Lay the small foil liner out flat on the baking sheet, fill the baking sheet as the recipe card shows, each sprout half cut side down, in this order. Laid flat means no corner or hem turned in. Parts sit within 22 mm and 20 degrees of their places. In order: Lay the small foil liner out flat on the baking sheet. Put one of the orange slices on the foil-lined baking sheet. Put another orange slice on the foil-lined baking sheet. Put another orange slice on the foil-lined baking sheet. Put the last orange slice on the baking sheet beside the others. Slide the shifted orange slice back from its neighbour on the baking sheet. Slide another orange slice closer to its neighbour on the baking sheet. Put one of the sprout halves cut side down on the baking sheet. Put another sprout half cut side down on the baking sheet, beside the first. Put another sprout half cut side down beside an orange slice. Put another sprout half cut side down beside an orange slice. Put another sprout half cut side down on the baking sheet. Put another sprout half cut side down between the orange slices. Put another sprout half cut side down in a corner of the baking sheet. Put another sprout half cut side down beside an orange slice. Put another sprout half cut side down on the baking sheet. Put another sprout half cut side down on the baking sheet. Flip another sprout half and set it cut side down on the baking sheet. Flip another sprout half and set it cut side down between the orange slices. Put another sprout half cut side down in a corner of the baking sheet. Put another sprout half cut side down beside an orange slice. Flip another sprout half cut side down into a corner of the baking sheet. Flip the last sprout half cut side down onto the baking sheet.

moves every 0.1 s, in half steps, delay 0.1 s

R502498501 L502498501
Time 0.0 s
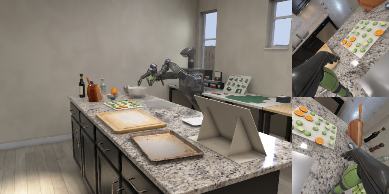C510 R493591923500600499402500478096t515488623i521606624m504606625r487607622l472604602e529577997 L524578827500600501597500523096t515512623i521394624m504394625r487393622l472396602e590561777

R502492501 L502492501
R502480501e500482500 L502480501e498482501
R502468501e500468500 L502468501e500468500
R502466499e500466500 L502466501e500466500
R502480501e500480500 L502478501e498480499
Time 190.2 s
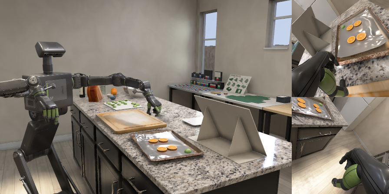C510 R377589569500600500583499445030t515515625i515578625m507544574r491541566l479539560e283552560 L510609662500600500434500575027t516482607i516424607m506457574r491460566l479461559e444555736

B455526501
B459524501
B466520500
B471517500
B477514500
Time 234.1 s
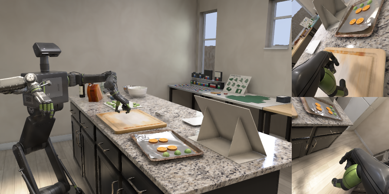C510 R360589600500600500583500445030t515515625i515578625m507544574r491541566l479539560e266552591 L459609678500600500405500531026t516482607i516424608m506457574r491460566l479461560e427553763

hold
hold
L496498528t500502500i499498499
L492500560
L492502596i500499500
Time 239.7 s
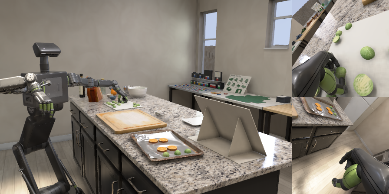C510 R360589600500600500583500445030t515515625i515578625m507544574r491541566l479539560e266552591 L440632875500600500405500532018t517477607i517431608m506457574r491460566l479461560e366574834

Lt499502499i500502498m500500497r499500498l500500498
Lr500500497
Lt500498499i501505499m500500497l500500497
Lm500500497r500500497
L496502501m500500497r500500497l500500498
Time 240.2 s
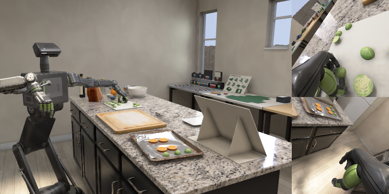C510 R360589600500600500583500445030t515515625i515578625m507544574r491541566l479539560e266552591 L440632874500600500405500532019t517478606i517432607m506457571r490460564l479461558e366574834

Lm500500497l500500498
L498500501
L498486501m500499498r500499498l500499498
L498466501
L498440499
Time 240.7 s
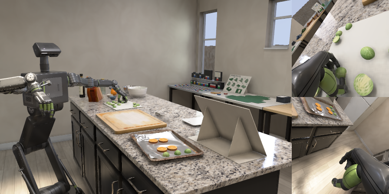C510 R360589600500600500583500445030t515515625i515578625m507544574r491541566l479539560e266552591 L440631875500600500405500532018t517477607i517432608m506456568r490460560l479460555e365573834

L497424497
L497424497
L497434497
L499450498
L501466498
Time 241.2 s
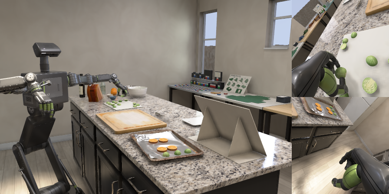C510 R360589600500600500583500444030t515515625i515578625m507544574r491541566l479539560e266552591 L439614875500600500405500532018t517477607i517432608m506455567r490459559l478460554e362566836

L501482498
hold
hold
hold
B503498500
B509495500
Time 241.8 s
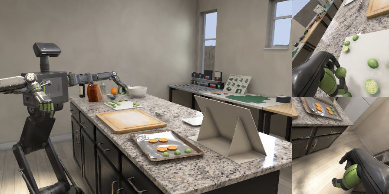C510 R360589600500600500583500445030t515515625i515578625m507544574r491541566l479539560e266552590 L440609875500600500405500532018t517477607i517432608m506455567r490459559l478460554e363564836

B517490500
B524486500
B530483501
B535480501
B541477501
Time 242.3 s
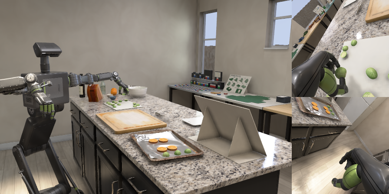C510 R365589590500600500583500445030t515515625i515578625m507544574r491541566l479539560e271552580 L445609865500600500405500532018t517477607i517432608m506455567r490459559l478460554e367564826

B546474500
B550471500
B553469501
B558467501
B560466501
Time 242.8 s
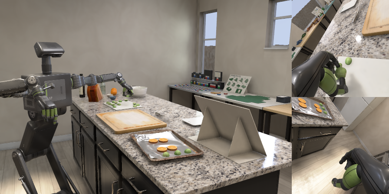C510 R378589564500600500583499445030t515515625i515578625m507544574r491541566l479539560e285552554 L457610839500600499405500532018t517477607i517432608m506455567r490459559l478460554e380564800

B561465501
B562464501
B562464501
B561465501
Lt498499499i500505497r499499499 B560466501
